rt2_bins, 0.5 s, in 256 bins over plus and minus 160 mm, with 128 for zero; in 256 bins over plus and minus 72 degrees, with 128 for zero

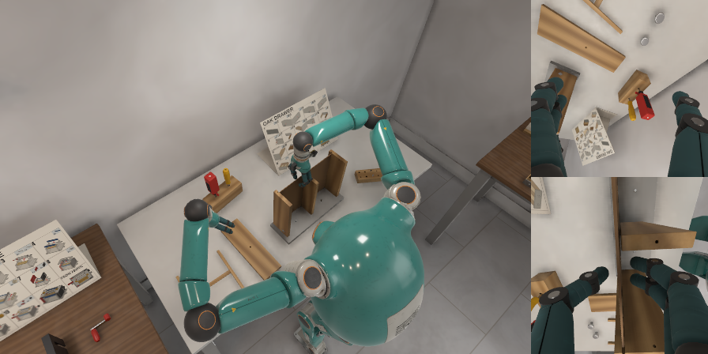R 410 -78 255, 0 -1 -100, -100 -6 0, 25, tips 0 -22 145, 12 21 147, -12 21 146. L 419 335 337, 28 -23 -93, 81 58 10, 126, tips 0 75 146, 12 -74 146, -12 -74 146. Base. Camera -181 536 1403, 48 -36 -80, -61 -79 -2

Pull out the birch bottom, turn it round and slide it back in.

0 128 128 128 128 128 128 238 128 133 128 128 122 128 128 122 128 128 128 128 128 128 128 0 128 128 128 128 128 128 128 128 128 128 128 128
